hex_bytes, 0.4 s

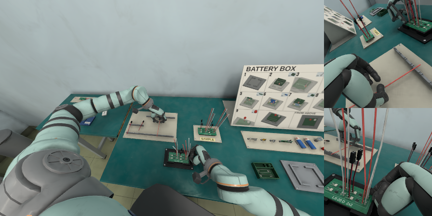R 75 506 163, -52 84 18, 21 -8 98, 0, tips 18 37 68, 14 42 105, 5 37 63. L -60 507 339, -2 96 -28, -100 0 8, 1, tips 14 -29 90, 15 -50 92, 5 -37 62. Base. Head 29 39. Camera 532, -7 75 66, 100 9 0

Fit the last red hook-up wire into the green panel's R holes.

800800800800800800FFF8008008008008008008008008007CF80A89C800800800FB8800800800800800800800800800800800800800800
